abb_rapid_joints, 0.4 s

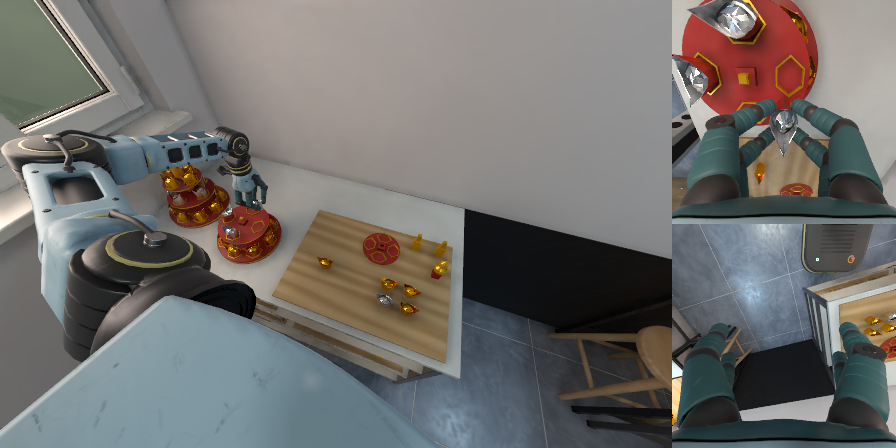R joints 137 102 -112 134 -80 113 126, 299 -368 1121, 0 0 -100, 0 100 0, 112, tips 19 -66 131, 19 66 131, -19 66 131, -19 -66 131. L joints 49 91 -70 86 -87 68 11, 373 563 910, 0 -1 -100, 96 29 0, 15, tips 19 15 131, 19 -16 131, -19 -16 131, -19 15 131. Torso joints 760. Base. Head 36 52. Camera 112 45 1453, 50 36 -79, 59 -81 0
T_ROB_R: MoveAbsJ [136.7,102.2,-112.3,134.1,-79.6,112.7,126.0], vmax, fine, tool0;
T_ROB_R: g_MoveTo 111.7;
T_ROB_R: Set_thumb [18.6,-65.9,131.1];
T_ROB_R: Set_index [18.6,65.8,131.2];
T_ROB_R: Set_middle [-18.6,65.8,131.2];
T_ROB_R: Set_ring [-18.6,-65.8,131.2];
T_ROB_L: MoveAbsJ [48.8,91.2,-70.5,86.2,-87.2,68.4,11.5], vmax, fine, tool0;
T_ROB_L: g_MoveTo 15.0;
T_ROB_L: Set_thumb [18.8,15.4,131.0];
T_ROB_L: Set_index [18.6,-15.9,130.6];
T_ROB_L: Set_middle [-18.6,-15.7,130.6];
T_ROB_L: Set_ring [-18.6,14.9,130.9];
Set_torso [759.9];
Set_base [0.0,0.0,0.0];
Set_head [35.9,52.0];

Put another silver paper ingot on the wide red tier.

T_ROB_R: Set_thumb [18.6,-65.8,131.2];
T_ROB_R: Set_index [18.6,65.7,131.2];
T_ROB_R: Set_middle [-18.6,65.7,131.2];
T_ROB_R: Set_ring [-18.6,-65.7,131.2];
T_ROB_L: MoveAbsJ [47.0,88.3,-71.3,76.6,-85.5,65.9,3.3], vmax, fine, tool0;
T_ROB_L: g_MoveTo 12.5;
T_ROB_L: Set_thumb [18.8,15.5,130.7];
T_ROB_L: Set_index [18.6,-14.4,130.1];
T_ROB_L: Set_middle [-18.6,-14.2,130.1];
T_ROB_L: Set_ring [-18.6,13.4,130.7];
Set_head [35.8,52.0];
